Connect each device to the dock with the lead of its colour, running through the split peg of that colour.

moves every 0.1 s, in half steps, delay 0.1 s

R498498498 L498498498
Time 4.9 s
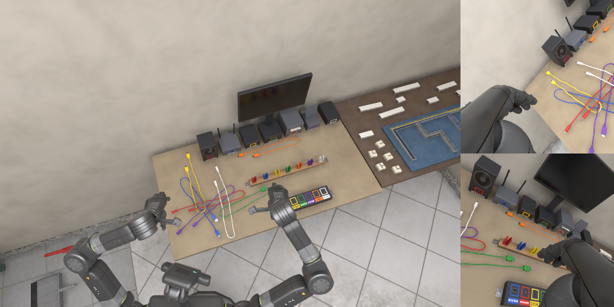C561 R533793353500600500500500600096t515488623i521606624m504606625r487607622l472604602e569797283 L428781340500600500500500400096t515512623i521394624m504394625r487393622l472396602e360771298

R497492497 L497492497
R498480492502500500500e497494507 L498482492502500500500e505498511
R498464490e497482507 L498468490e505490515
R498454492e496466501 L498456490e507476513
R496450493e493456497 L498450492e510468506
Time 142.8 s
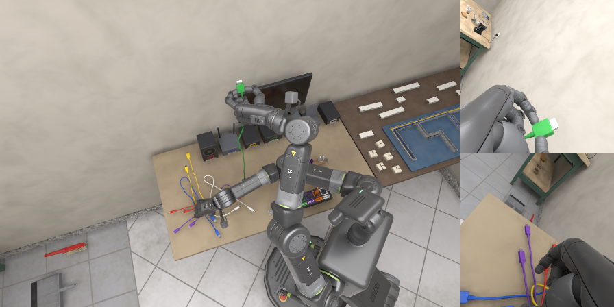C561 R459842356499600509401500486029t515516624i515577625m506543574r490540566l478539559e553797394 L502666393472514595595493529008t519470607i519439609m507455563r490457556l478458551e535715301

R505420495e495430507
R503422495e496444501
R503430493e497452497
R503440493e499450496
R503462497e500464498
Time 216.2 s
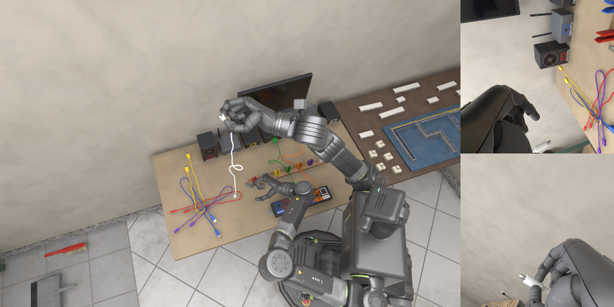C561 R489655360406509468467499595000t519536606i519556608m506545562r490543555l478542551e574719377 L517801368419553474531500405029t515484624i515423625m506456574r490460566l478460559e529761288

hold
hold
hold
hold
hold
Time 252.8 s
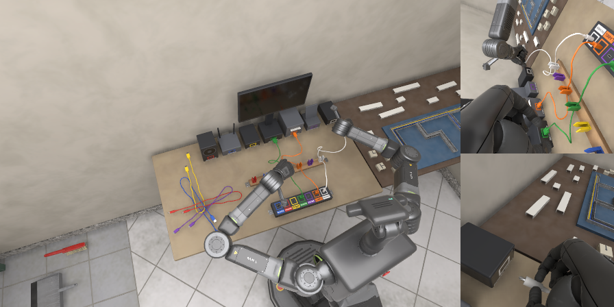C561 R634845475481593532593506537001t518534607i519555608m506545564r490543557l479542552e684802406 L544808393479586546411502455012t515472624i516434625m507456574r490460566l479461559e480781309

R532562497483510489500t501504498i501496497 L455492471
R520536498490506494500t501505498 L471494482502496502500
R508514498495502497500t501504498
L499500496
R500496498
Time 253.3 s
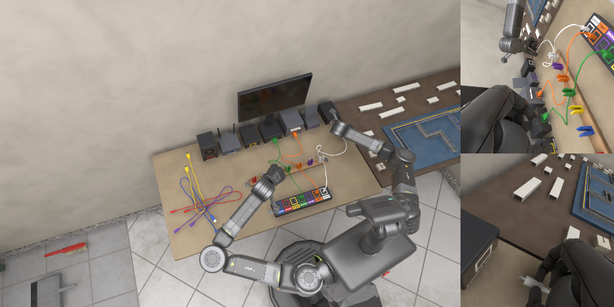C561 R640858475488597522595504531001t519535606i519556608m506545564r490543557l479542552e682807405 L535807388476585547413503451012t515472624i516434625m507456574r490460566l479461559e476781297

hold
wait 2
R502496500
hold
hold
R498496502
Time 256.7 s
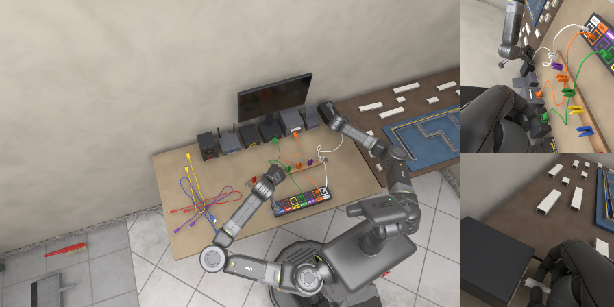C561 R636858489484594531593504536000t517535606i519556608m506545562r490543556l478542551e674806408 L535807388476585546413502451012t515472624i516434625m507456574r490460566l479461559e477781298

R496496501502508500500t504517491i504484489
R497496503502510500500
R495496507
R496496509500504502500
R496496511
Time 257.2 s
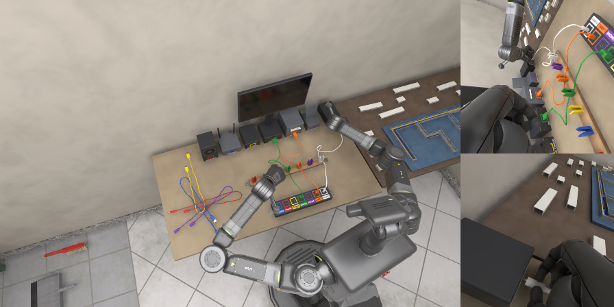C561 R636858489486594532595503531000t517536606i519556608m506545562r490543556l478542551e671807408 L535807388476585547413502451012t515472624i516434625m507456574r490460566l479461559e477781298

R494494511
R496494509502502500500
hold
R495496507
hold
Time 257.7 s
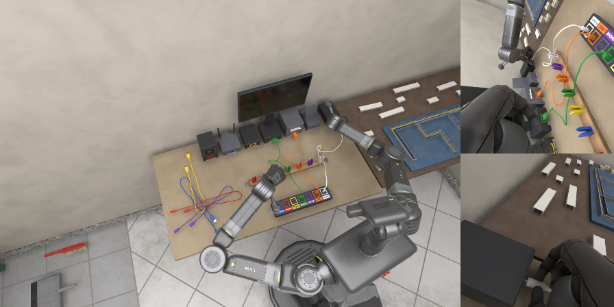C561 R636858490487594532596503529000t516536606i519556608m506545562r490543556l478542551e670807409 L535807388476585547413502451012t515472624i516434625m507456574r490460566l479461559e477781298

L500498500
hold
hold
R500496498t504512494i502488492
R503496493t501503498i501496498
R503496493t499499500i499500500
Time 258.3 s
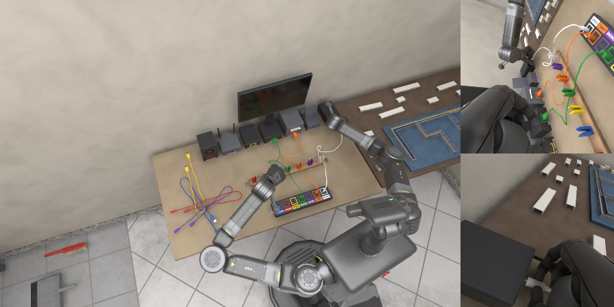C561 R636858490487594533596503529000t517536606i521556609m506545562r490543556l478542551e670807409 L535807388476585547413502451012t515472624i516434625m507456574r490460566l479461559e477781298

R501496494t499498500i498501500
R501498487500504498500t499498500i499502500
R502502483499508496500t500497501i500503500
R502502483501508496500t500494501i499508499m500499502r500499502l500499501
R503502485501506496500t501496500i498508499m500499507l500499504
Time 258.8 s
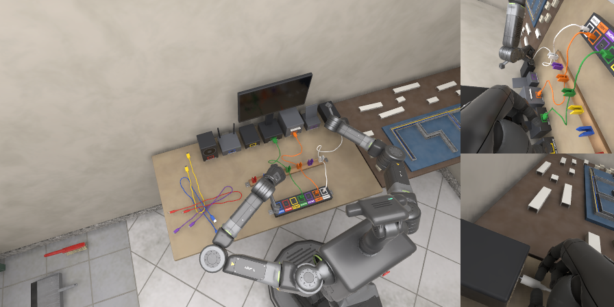C561 R636858488489594533596502526005t516532607i519559609m506545562r490543556l478542551e671807408 L535807388476585546413502451012t515472624i516434625m507456574r490460566l479461559e476781298

R502500489499504496500t501499499i499504499m500499509r500498506l500499503
R501498494500502498500m500499507r500499504l501499505
R500496498t501501500i500499500m500500505l500500503
Rr500500502l500500503
Rr500500502l500500502
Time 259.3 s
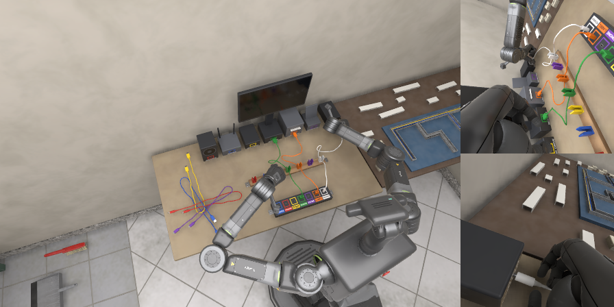C561 R637859486492594533597500524009t517530606i518565608m507543572r490541562l478540556e671808408 L535807388476585546413502451012t515472624i516434625m507456574r490460566l479461559e476781298

Rm500500501r500500502
Rr500500502
R498496498r500500502l501500501
hold
Rr500500501
Rl500499501
hold
R502498498t500505500i500495500
R502502498
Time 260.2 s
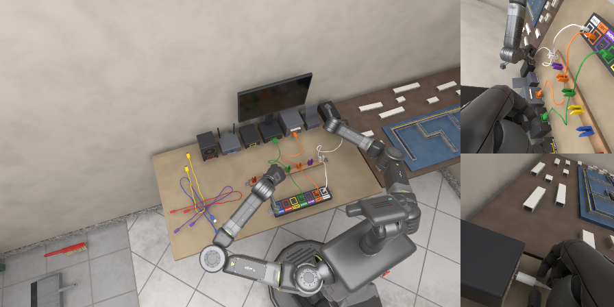C561 R636859486492594533597500524008t517530607i518564608m507543574r490541566l479539560e671808408 L535807388476585546413502451012t515472624i516434625m507456574r490460566l479461559e476781298

Ri501495500
R500500498i501495500
Ri501495500
Rt500501500i500495500
Rt500502500i500495500
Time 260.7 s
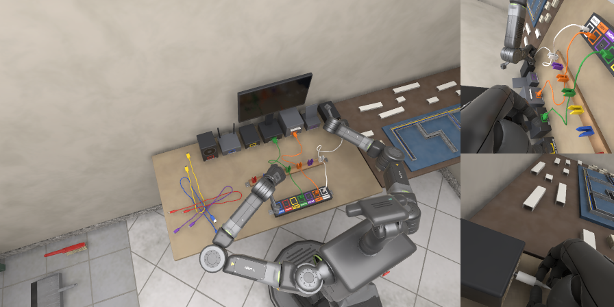C561 R636859486492594533597500524000t517535607i519556608m507543574r490541566l479539560e671808408 L535807388476585546413502451012t515472624i516434625m507456574r490460566l479461559e476781298

R499494496t500503500i500500499
R498492498t500500499i500498499
R497494503t501503497i501495497m500500498r500500498l500501498
R495496507t501506495i502492495m500500497r500500497l501500497
R494496510m500500497l501500497
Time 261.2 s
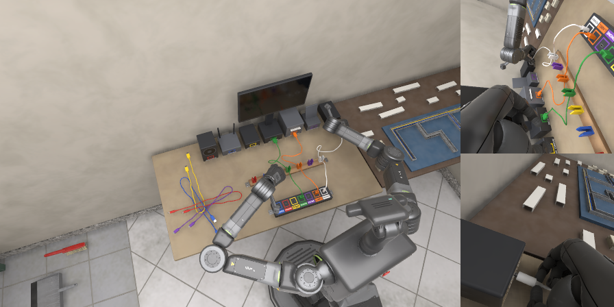C561 R636859486492594533597500524000t517536606i519554608m507543573r490541565l478539559e670808408 L535807388476585547413502451012t515472624i516434625m507456574r490460566l479461559e477781298

R492496510t501507497i501492496m500500497r500500497l501501497
Rm500500497r500500497l501500498
Rm500500497l500500498
Rm500500497r500500497l500500498
hold
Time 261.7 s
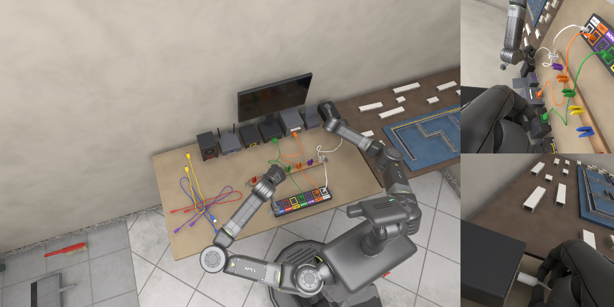C561 R636859487492594533597500523000t517538605i519554607m507543568r490540560l479539555e669808408 L535807388476585547413502451012t515472624i516434625m507456574r490460566l479461559e477781298

Rt503511494i503488493m500500497r500501497l500501498
R496496509t503514492i503484490l500501498
Rt503514492m500501498
R492498512m500501498r499501499l500501499
R490498512l500501499
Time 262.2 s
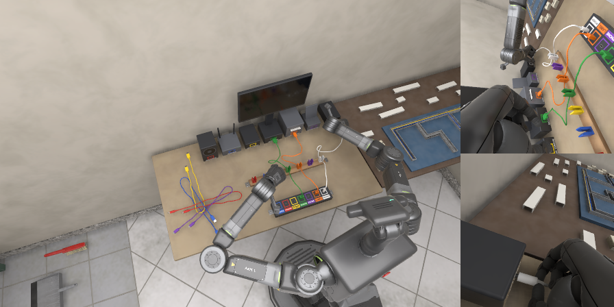C561 R636859487493594533597500523000t517539604i519554607m507544564r491541557l479541552e669808408 L535807388476585547413502451012t515472624i516434625m507456574r490460566l479461559e477781298

R487496515t503513493i503484490m500501499r499501499
Rr500501499
hold
hold
hold
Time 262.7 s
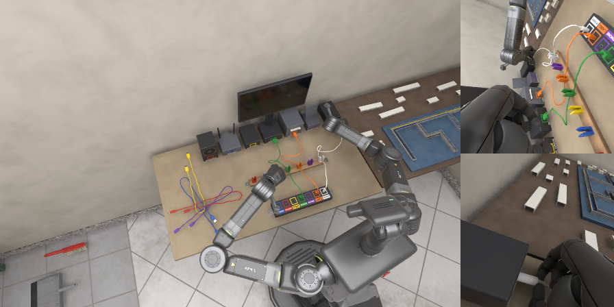C561 R636859488493594533597500523000t516539604i519554607m507545563r490543556l478542551e668808409 L535807388476585547413502451012t515472624i516434625m507456574r490460566l479461559e477781298

R498496498t503511494i503486492m500500501r500500501 Lt500506500i500495500
R502496491500500500500t502502499i501497497m500500503r500500503l501498502 Lt500511500i500489500
R504498491t501492503i499509500m500497507r500498508l500499504 Lt500511500
R502494491t500489502i499513500m500497508r500499506l500498505e506492501
R505472485t499487502i498513500m499499508r500499503
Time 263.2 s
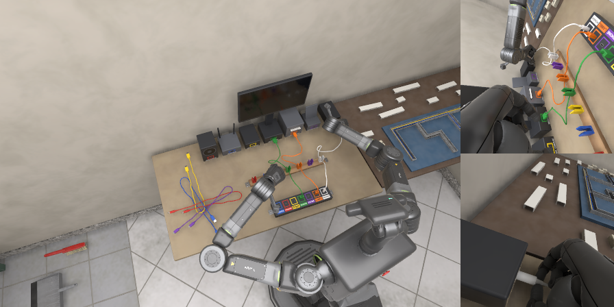C561 R636859487492594533597500523000t518536605i519558607m507543568r490541561l478540554e669808408 L535807389476585546413502451027t515482625i515424626m507456574r490460566l479461559e476781297

R511444477502498500500t500493501i499507501r500500502l500500502
R519424467507490503500t500498500i500502500r500500502l501500502
R529410463511478506500
R538412467518466506500i500499500r500500502l500500502
R539424471524458507500l500500502e615460454 L500498498
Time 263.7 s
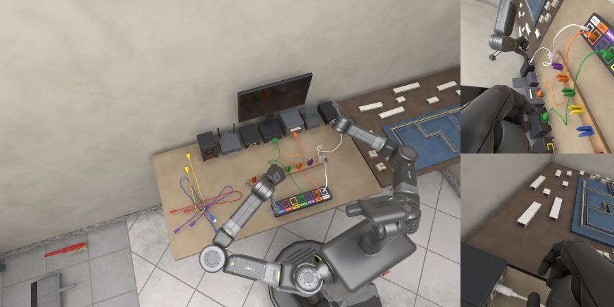C561 R641842480486591538594500533014t518527606i518568607m506543574r490541565l479539558e683803406 L535807388476585547413503451029t515484625i515423625m507456574r490460566l479461559e476781297

R535432472526452509500r500499501e613454445 L498498498
R528434471524450507500 L495498497
R515440468520450506500 L490498494502500502500
R505446466517450504500 L484498493503498503500
R491454461515448503500 L480498492505498503500
